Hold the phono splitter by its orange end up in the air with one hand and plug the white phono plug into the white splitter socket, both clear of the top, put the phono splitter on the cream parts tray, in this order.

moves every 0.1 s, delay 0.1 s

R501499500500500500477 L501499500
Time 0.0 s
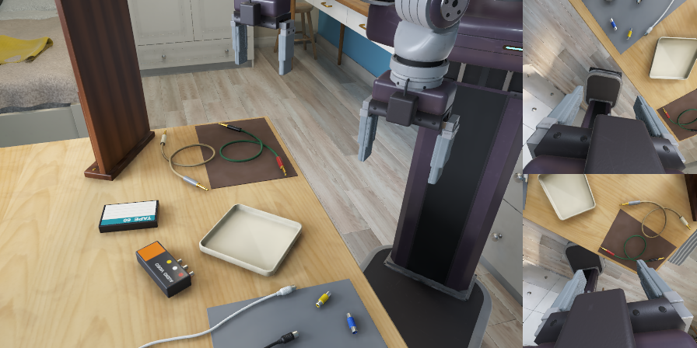C534 R500574450501600500419500558094e532455463 L549585380500600500418500558094e586473397

R500501497500502500500
R498504492499505500500
R496508486499510500500
R492511479498514500500
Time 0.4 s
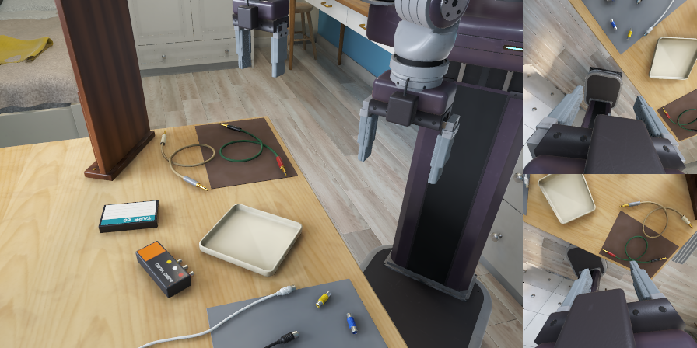C534 R499575447501600500422501562071e530456462 L549585379500600500418500558094e586473397

R489515471497518500500
R486519464497523501500
R483523458497527501500
R482525454496529500500
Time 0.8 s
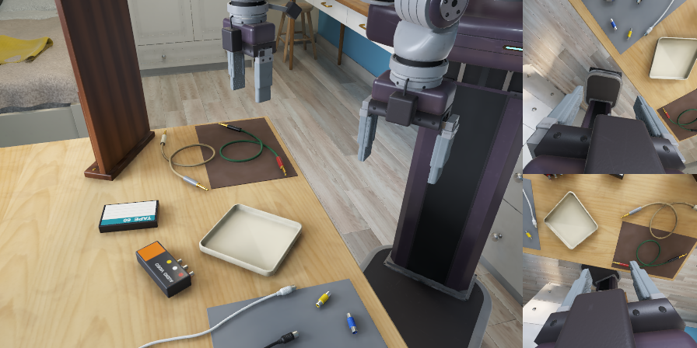C534 R493583434500600497444502583071e523463454 L549585380500600500418500558094e586473397

R481525453495530500500
R481525453495530501500
R481525453495530501500
R481525453495531501500
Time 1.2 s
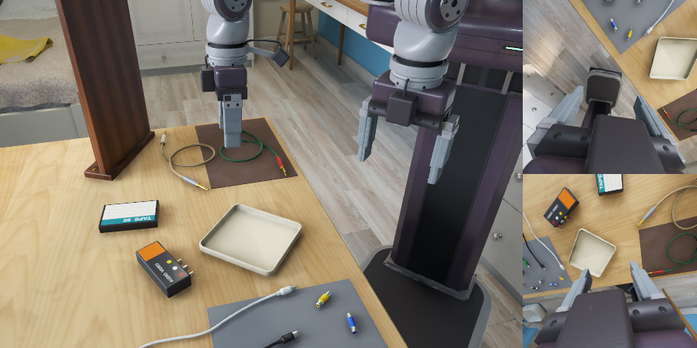C534 R484595414498600493486507599071e516476441 L549585379500600500418500558094e586473397

R481525453495531501500
R480525453495530501500
R480525453495530501500
R481525454495530501500
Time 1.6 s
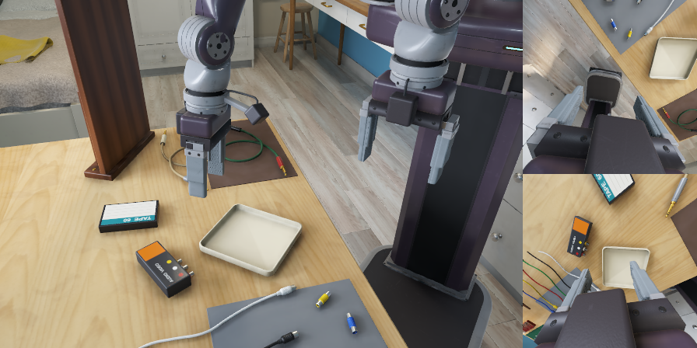C534 R475607394494599490531511594071e511492430 L549585379500600500418500558094e586473397

R483523458496527501500
R484519463496524501500
R487515470496520501500
R491512476497515501500
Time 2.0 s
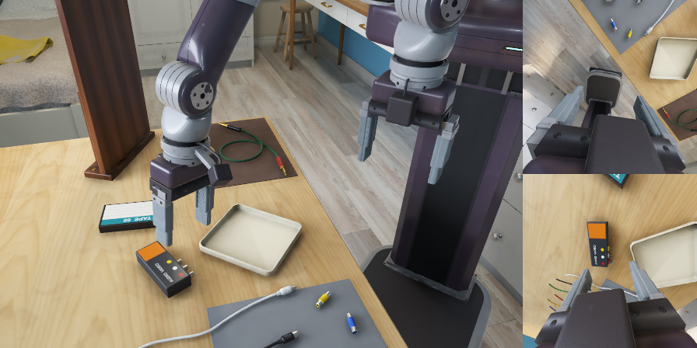C534 R467618375489599489567515572071e510516420 L549585379500600500418500558094e587473397

R493508483498510501500
R496504490498506501500
R499501495498503501500
hold
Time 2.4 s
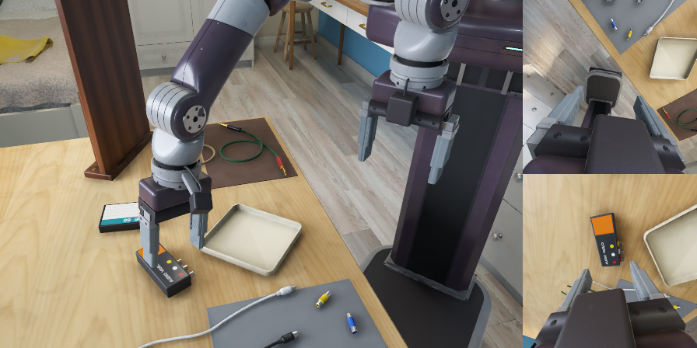C534 R464621370488599489575517564071e511524419 L549585379500600500418500558094e587473397

R501498500500500501500
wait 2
R501499501
hold
L502499501
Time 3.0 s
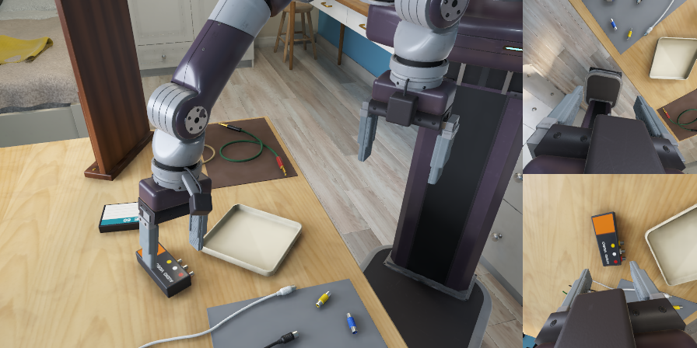C534 R464621370487599489575517564071e511524419 L549585379500600500418500558094e587473397

R502498501 L503499501
hold
hold
R501499501
R500507502
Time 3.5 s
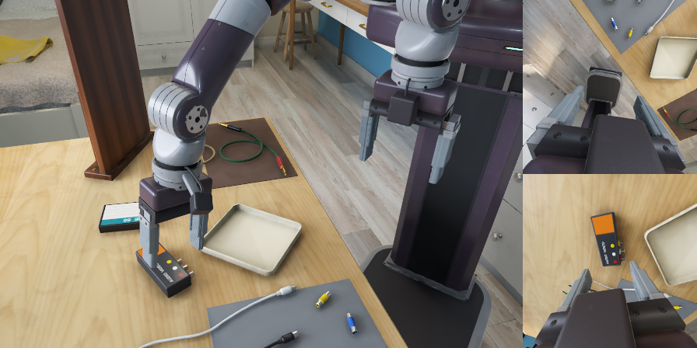C534 R464620370487598489575517564071e511524419 L549585380500600500418500558094e587473397

R500515503
R500518503
R500517502
R501517501
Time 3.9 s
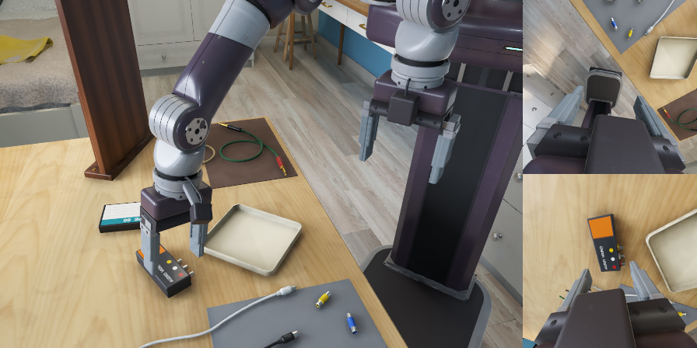C534 R464626371487599489575517564071e511530419 L549585380500600500418500558094e587473397

R501515501
R502512501
R501508500
R501504501
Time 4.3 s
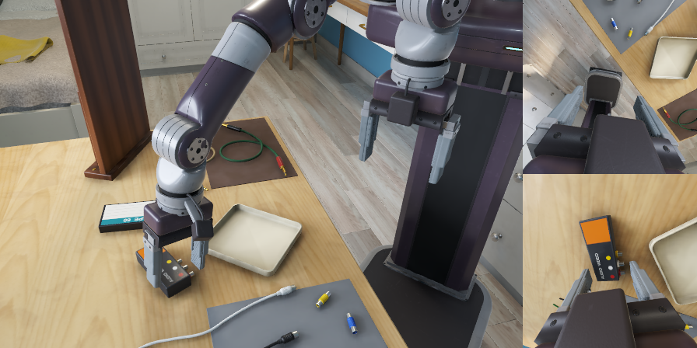C534 R464633371487599489575517564071e512538420 L549585380500600500418500558094e587473397

R501500501
hold
hold
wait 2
R502499501500500500460
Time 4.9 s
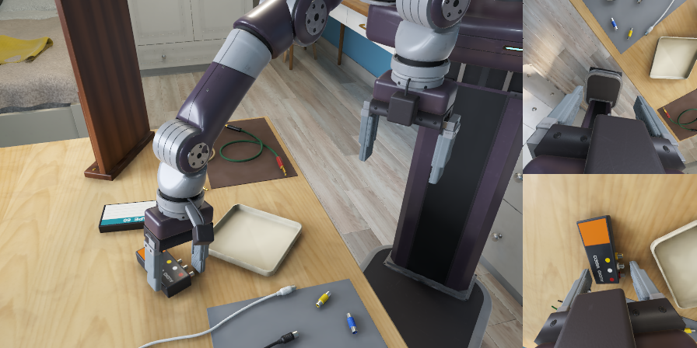C534 R464634371487598489575517564071e512540421 L549585380500600500418500558094e587473397

R502499501500500500460
R502498500500500500460
R502498500500500500490
R501497501500500500490 L501499500500500500472
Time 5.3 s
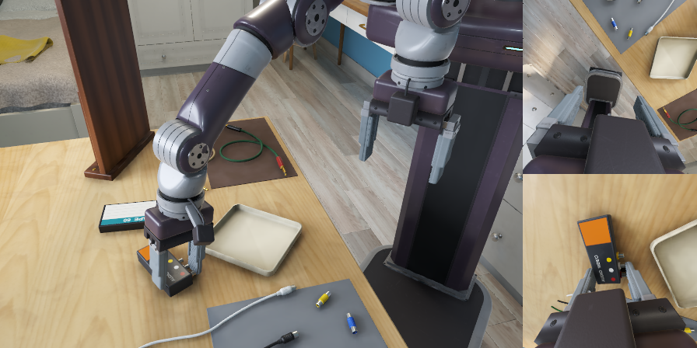C534 R464634371487599489575517564055e512541420 L549585380500600500418500558094e587473397

R501489501499500500490 L500499500500502501500
R502479501499499500500 L498499500500505502500
R505469503500493500490 L496499501500509502500
R509468505501488500460 L495500501500511503500
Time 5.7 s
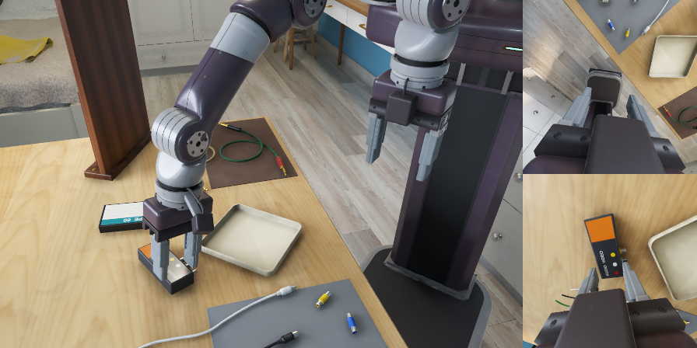C534 R464629371487598488573518566043e511534420 L548585379498600500421498562066e587473397

R507479504501491500460 L497499501500507502500
R504493502501496500487
R501499501 L501499500
hold
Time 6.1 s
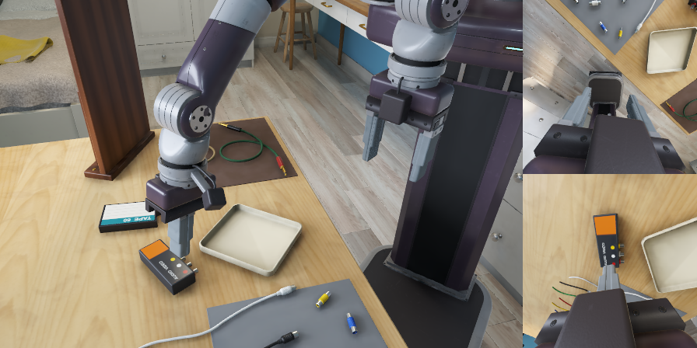C534 R466622372488598487566517573000e511522419 L547585380496600501427497568066e587473397

hold
hold
R501497500501502499540
R500496499502503497540
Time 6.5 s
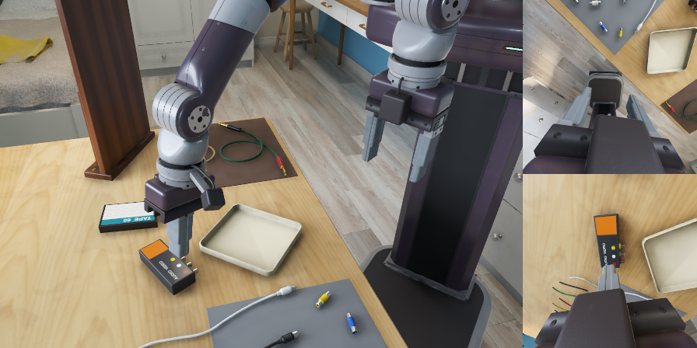C534 R466622372488599488566517573000e511522419 L547585380496600501427497568066e587473397

R499496499503504496540
R499496500504505496531
R500497500503504497500
R501497500502502499500
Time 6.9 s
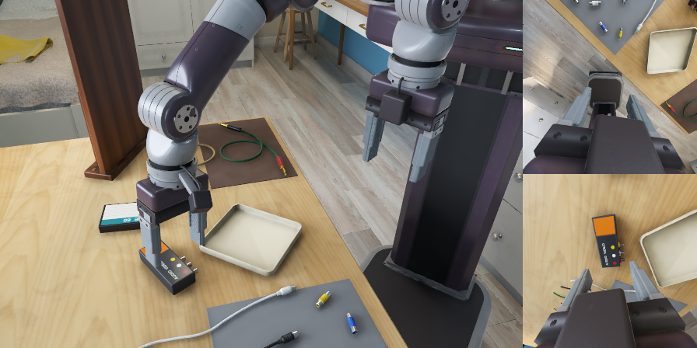C534 R465621372494600493571509569070e510527419 L547585380496600501427497568066e587473397

R501497501501501500500
hold
R502499501
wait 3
R501504501e500509500 L501504500e499506499
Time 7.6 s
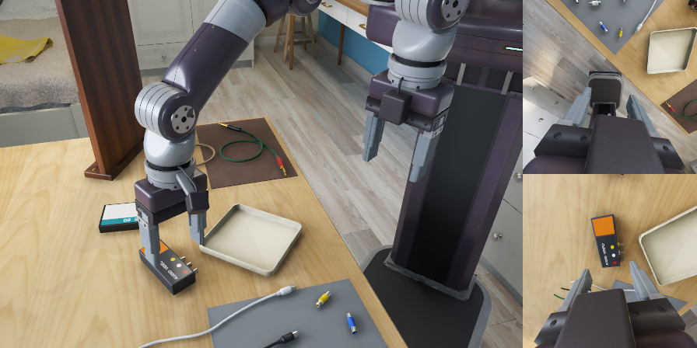C534 R465620372494600495572508568070e510529419 L547585380496600501427497568066e587473397

R501512501e500517500 L501512500e499514499
R502519501e500524500 L501520500e499521499
R501522500e501528500 L501524500e498524499
R501523500e500527500 L501523501e498524499
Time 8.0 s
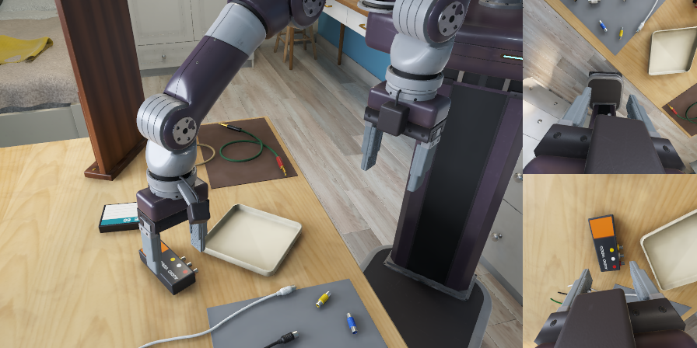C534 R465627372494600495572508568070e511538419 L547592380497600501427497568066e586481396

R501521500e500524500 L502521501e500523500
R502515501e500518499 L502516501e502520500
R502507501e500509500 L502508500e502512500
Re500504499
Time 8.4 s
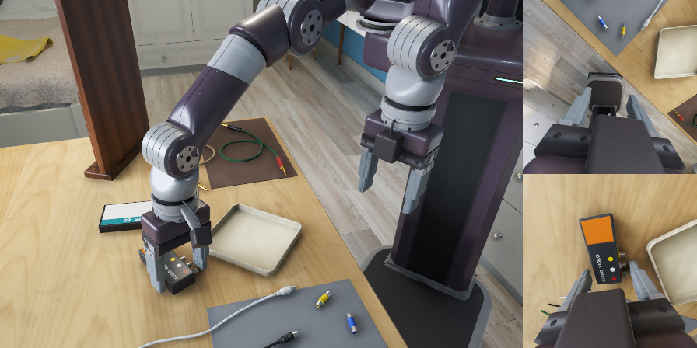C534 R465635372494600495572508568070e511544419 L547600380497600501427497568066e586488397

hold
L501500501
R501499501
R501499501500500500460
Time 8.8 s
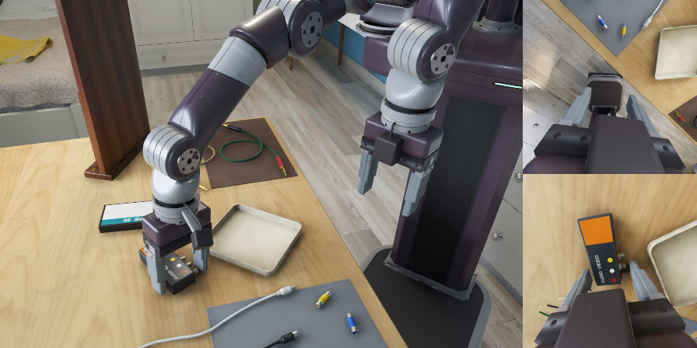C534 R465636372494600495572508568070e511545419 L547601380496600501427497568066e587489397

R501499501500500500460
R502499500500500500490
R502500501500500500490
R502500501500500500490
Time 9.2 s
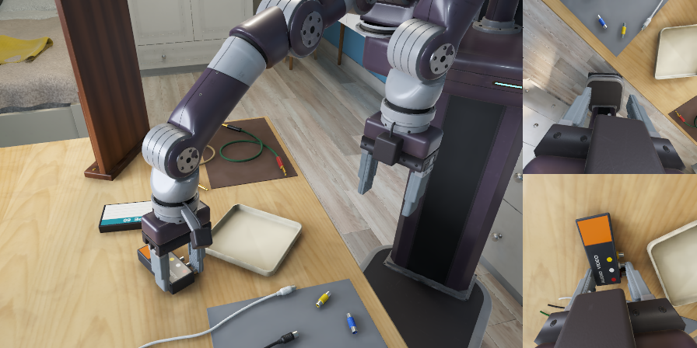C534 R465635372494600495572508568054e510545419 L547601380496600501427497568066e587489397

R501493501500500500490 L500499499500501500500
R502484501 L499499499500503501500
R503472501500495500500 L497498499500505502500
R505465501500489500500 L495498499499506502500
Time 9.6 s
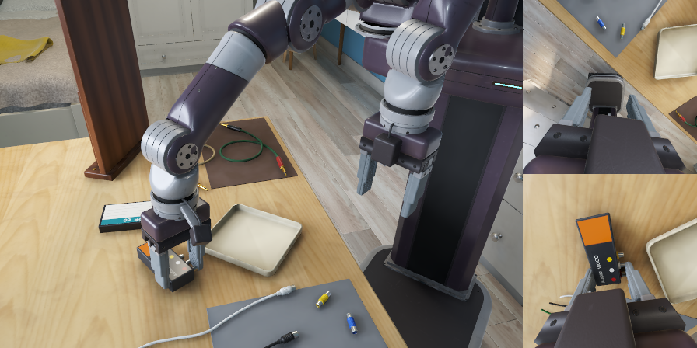C534 R465633372494600495572508568054e510541419 L546601379496600501428497570066e587489397

R507472501500482500500 L494498498499507503500
R509485502501476500500 L492498498500509503500
R510492503501470500500 L490498497500512504500
R512494503501465500500 L488498496499513504500
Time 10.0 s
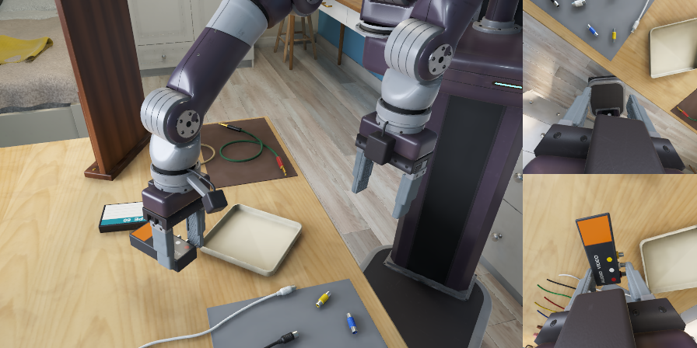C534 R467622372496600493552508585054e511528419 L543600379493600501437495577066e586489396

R513493503501462500500 L486497496499515505500
R514493503501461500500 L485497496499517505500
R514493503501460500500 L484497495499517506500
R514493503501459500500 L484497495499518506500
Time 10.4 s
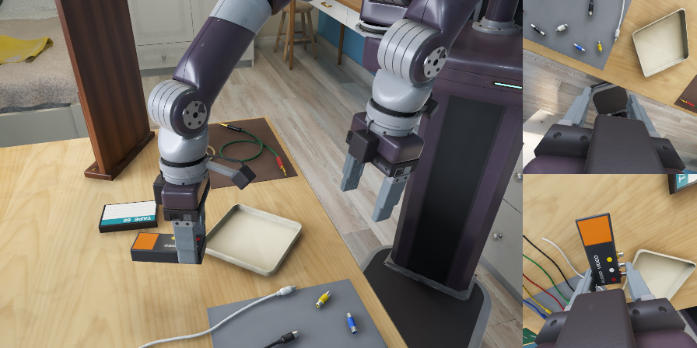C534 R472620373500600493499507600054e512523420 L537600377486599502457492590066e585491395

R514493504501459500500 L484497495499519506500
R513493504500459500500 L483496496499519506500
R513493504500460501500 L483496496499518506500
R513494504501460501500 L484497496499518506500
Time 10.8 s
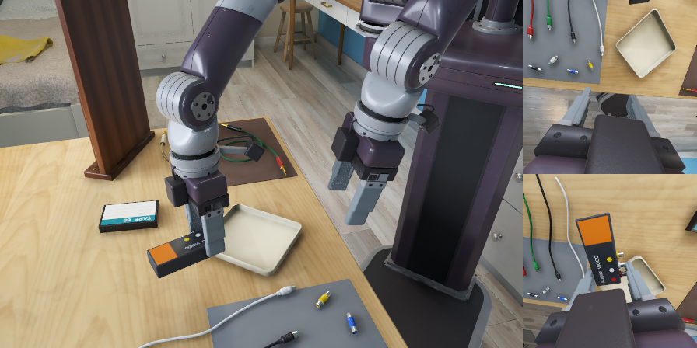C534 R478618374504600494441507580054e514519420 L529598375479598506485491598066e584494393

R513493504501459501500 L484497496499519507500
R513493503500460501500 L484497496499519507500
R514494504500460500500 L484496496499518506500
R513493504501459500500 L484497496499518506500
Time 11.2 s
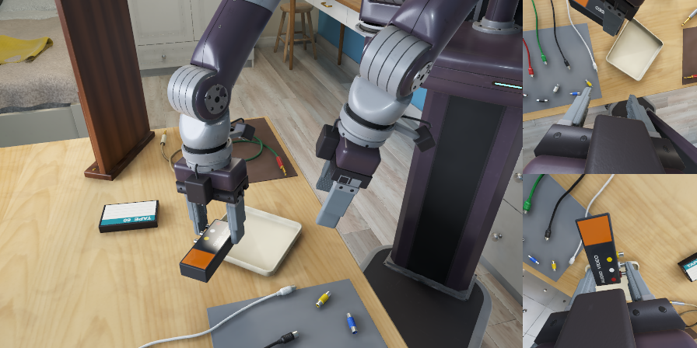C534 R483615376505600497405506532054e516515419 L521597373473595511514492599066e583497391

R512493504501459501500 L485497496499517506500
R512493503500460501500 L487497497499515505500
R513494503500462501500 L489497497499513504500
R511494503500466501500 L491498498500512504500
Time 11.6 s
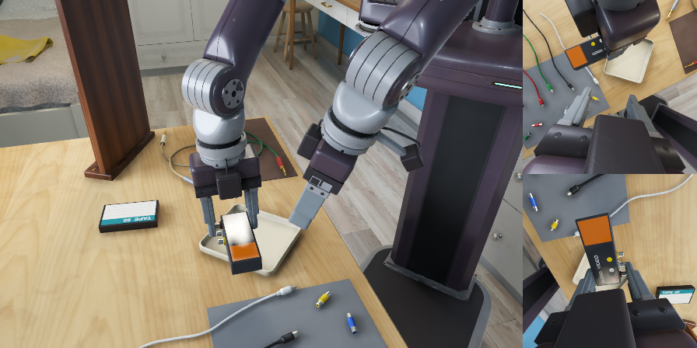C534 R488613377506600501405506471054e519511419 L514596371469593518539496592066e581502388

R509494503500470500500 L492498498500510504500
R508495503500474500500 L493498498499508503500
R507496502500480501500 L495498499499506502500
R506497501500485501500 L497498500500505502500
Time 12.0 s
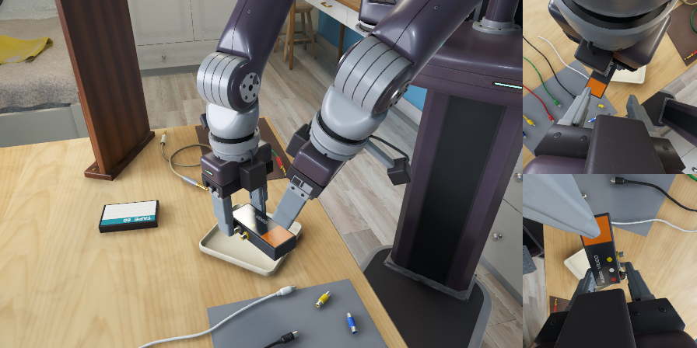C534 R492611378504600503428505431054e522508419 L510596370468592522553498585066e579507386

R504497501500490500500 L498498500500503502500
R502498501500494500500 L499499500500502501500
R502499501500497500500 L500499500
hold
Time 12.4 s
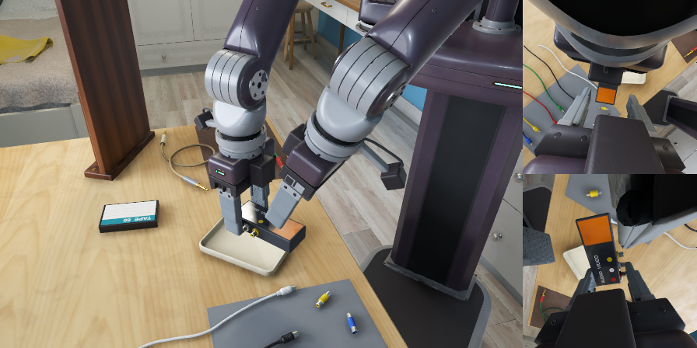C534 R493610379503600504442505419054e523506419 L508596370467591524558499581066e579508385

hold
hold
hold
L502506499
L502513498
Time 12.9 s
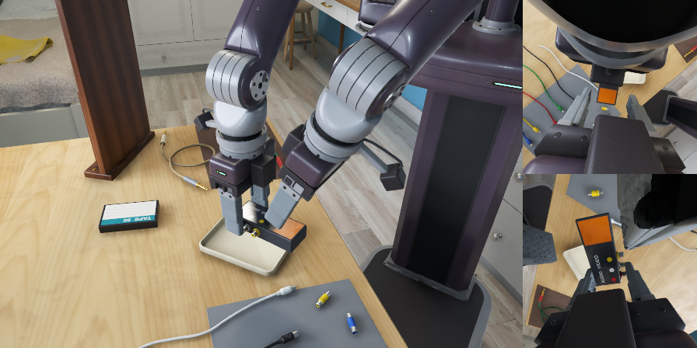C534 R493610379503600504442505419054e523506419 L508596369467591524558500581066e579508385

L502516499
L501515499
L501515500
L502513500
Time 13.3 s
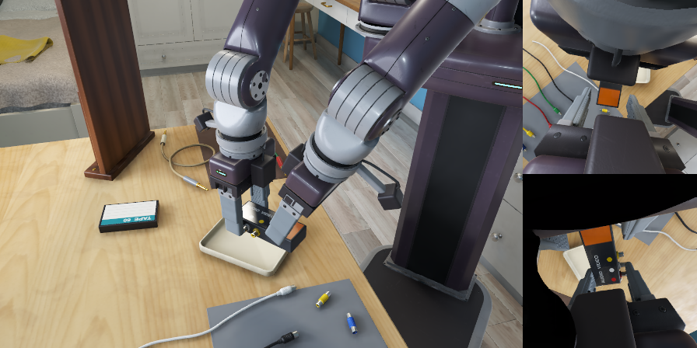C534 R493610379503600504442505419054e523506419 L508603369468592524558499581066e577513384

L502511501
L501508500
L501504500
hold
